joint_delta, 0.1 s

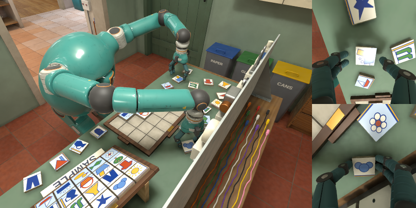R joints 128 48 -98 55 112 -85 -6, 663 -184 31, -1 0 -100, 79 61 0, 52, tips 0 -36 146, 12 34 147, -12 34 147. L joints 117 82 -76 111 -76 90 33, 482 250 50, -1 0 -100, 92 -38 -1, 73, tips 0 46 146, 12 -44 147, -12 -44 147. Torso joints 365. Base. Camera 701 -652 657, -27 68 -68, 92 38 2

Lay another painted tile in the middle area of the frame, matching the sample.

R503501501499500496500484t500509498i500495499m500494499 L500500500500500500500501t500500500i500500500m500500500 B500500500
